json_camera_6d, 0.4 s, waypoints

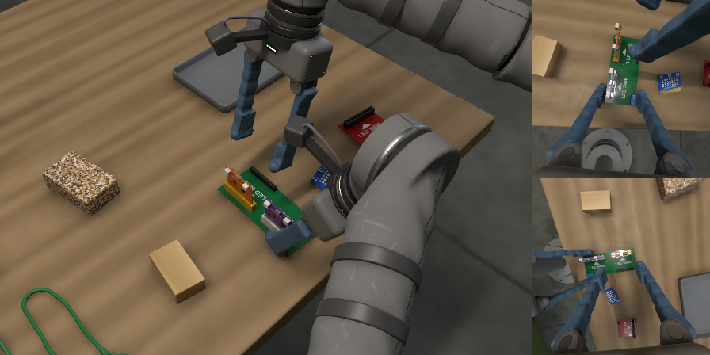R -6 -44 788, -21 77 61, -67 -57 49, 59. L 43 63 790, -34 29 90, 76 -48 44, 59. Camera 651, 1 -67 -75
{"right": {"position": [-0.006, -0.044, 0.788], "rotation": [-0.716, 0.305, -0.628, -0.666, -0.567, 0.485], "gripper": 0.059}, "left": {"position": [0.043, 0.063, 0.790], "rotation": [-0.561, -0.826, 0.058, 0.757, -0.483, 0.440], "gripper": 0.059}}

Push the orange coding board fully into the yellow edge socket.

{"right": {"position": [0.050, -0.092, 0.785], "rotation": [-0.719, 0.303, -0.626, -0.666, -0.557, 0.496], "gripper": 0.059}, "left": {"position": [0.043, 0.064, 0.791], "rotation": [-0.561, -0.826, 0.057, 0.756, -0.483, 0.441], "gripper": 0.049}}
